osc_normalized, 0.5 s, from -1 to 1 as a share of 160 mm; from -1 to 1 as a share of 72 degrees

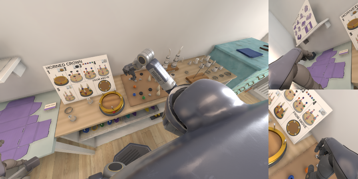R 493 -299 176, -1 5 -100, 99 12 -1, 26, tips 16 19 107, 16 75 108, 6 44 74, -10 40 66, -21 40 59. L 400 329 202, 54 17 -83, -79 -24 -56, 96, tips 15 12 123, 21 -106 124, 4 -106 125, -13 -107 122, -28 -104 102. Base. Head -37 52. Camera 93 -47 635, 50 -37 -79, -60 -80 0

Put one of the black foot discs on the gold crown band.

[-0.328, -0.294, -0.550, 0.039, 0.004, 0.097, 0.47, 0.000, 0.000, 0.000, 0.000, 0.000, 0.000, 0.000, 0.000, 0.000, 0.000, 0.000, 0.000, 0.000, 0.000, 0.000, 0.000, 0.000, 0.000, 0.000, 0.000, 0.000, -1.00, 0.000, 0.000, 0.000, 0.000, 0.000, 0.000, 0.000, 0.000, 0.000, 0.000, 0.000, 0.000, 0.000, 0.000, 0.000, 0.000, 0.000, 0.000, 0.000, 0.000]
